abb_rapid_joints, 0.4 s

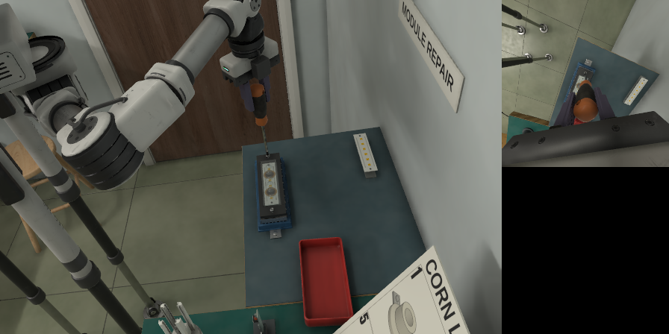R joints 85 101 -74 117 -72 98 -66, 616 -169 212, 0 0 -100, 98 20 0, 33. Torso joints 671. Camera 358 -880 759, 20 69 -70, 89 -43 -16
MoveAbsJ [84.6,101.3,-74.3,117.0,-72.5,98.3,-66.4], vmax, fine, tool0;
g_MoveTo 33.2;
Set_torso [671.4];

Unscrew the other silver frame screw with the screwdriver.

MoveAbsJ [84.3,100.5,-74.2,116.8,-73.0,98.8,-120.9], vmax, fine, tool0;
g_MoveTo 23.5;
